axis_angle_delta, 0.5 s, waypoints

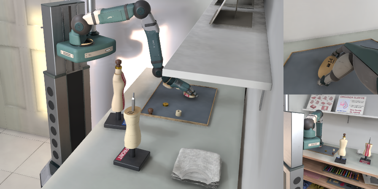R 541 400 32, 8 70 -71, 99 -12 0, 60, tips 15 -4 125, 15 100 126, 6 43 70. Base. Camera 1542 -1178 861, -60 68 -42, 74 67 3

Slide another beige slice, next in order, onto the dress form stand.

position: 0.0 0.0 1.2; rotation: -0.77 0.51 -0.38 0.1; gripper: 4.6; thumb: 0.0 0.4 0.1; index: 0.0 -0.3 0.1; middle: 0.0 0.0 -0.1
base: 0.0 0.0 0.0
